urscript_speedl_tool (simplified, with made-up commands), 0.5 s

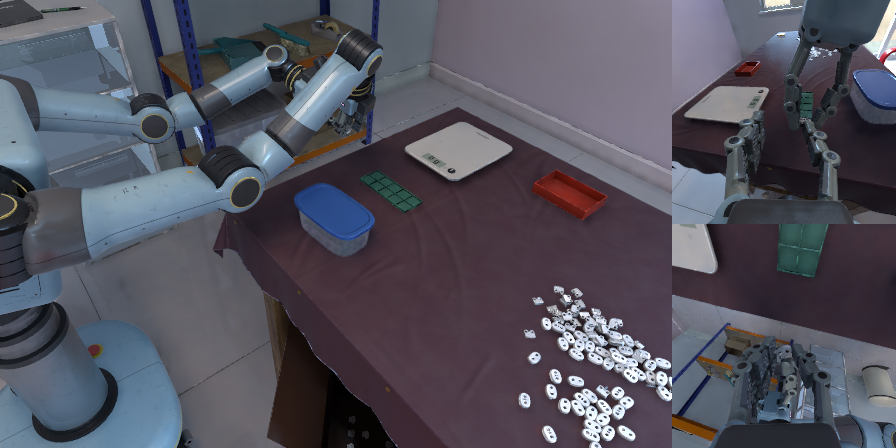R 26 550 933, -7 90 42, -68 27 -68, 21. L 30 546 969, 74 31 -59, -65 13 -75, 50. Camera 1390, 0 67 74, 100 0 0

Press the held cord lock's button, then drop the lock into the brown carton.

right: speedl(in_tool([0.000, 0.000, 0.000, 0.00, 0.00, 0.00]), a=5)
right: rq_move(218)
left: speedl(in_tool([0.000, -0.003, 0.018, 0.00, 0.00, 0.00]), a=5)
left: rq_move(133)
